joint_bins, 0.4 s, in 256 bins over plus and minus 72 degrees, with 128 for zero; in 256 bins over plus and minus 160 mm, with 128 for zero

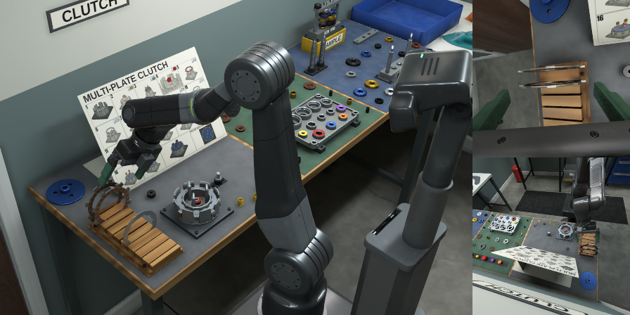R joints -11 23 92 26 43 -2, 554 100 1010, 34 36 -87, 2 -93 -38, 110. Torso joints 434. Base. Camera -395 713 1945, 53 -58 -62, -73 -69 2

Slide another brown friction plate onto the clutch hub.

128 128 128 128 128 128 255 128 128 128 128
